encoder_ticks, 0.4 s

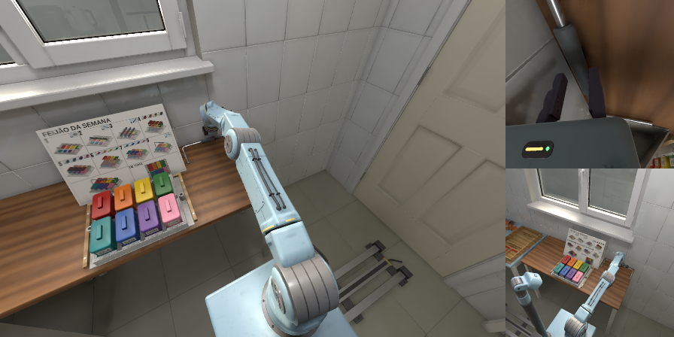R joints 9 73 19 35 -37 64 -105, 841 -45 32, 33 1 -94, -94 0 -33, 32. Torso joints 472. Base. Camera 11 148 660, 61 -32 -72, -46 -89 0
2146,2877,2263,2445,1630,2777,858,32,472,0,0,2048

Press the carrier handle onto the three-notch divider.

2135,2905,2249,2403,1618,2865,817,27,472,0,0,2048
